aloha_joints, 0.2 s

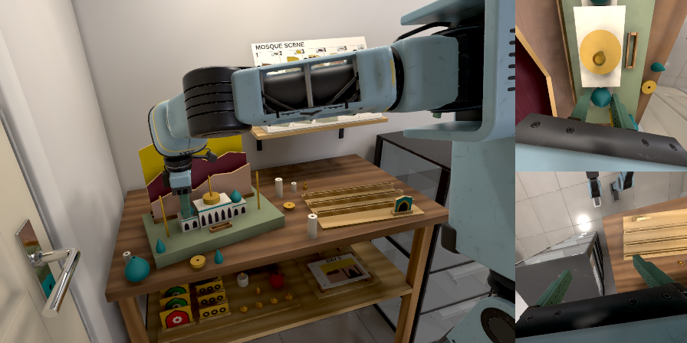R joints 100 38 -82 125 -86 97 -93, 341 -132 279, 0 0 -100, 0 100 0, 110. L joints 87 75 -100 67 -84 67 -103, 405 636 90, 0 0 -100, -100 8 0, 35. Torso joints 505. Base. Camera -337 633 513, 88 -23 -41, -28 -96 -5
[1.519, 1.302, -1.750, 1.172, -1.470, 1.171, -1.792, 0.31, 1.747, 0.667, -1.430, 2.183, -1.498, 1.686, -1.622, 1.00, 0.505, 0.000, 0.000, 0.000]

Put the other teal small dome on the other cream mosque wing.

[1.518, 1.302, -1.750, 1.174, -1.470, 1.168, -1.791, 0.41, 1.748, 0.668, -1.430, 2.184, -1.498, 1.686, -1.621, 1.00, 0.505, 0.000, 0.000, 0.000]
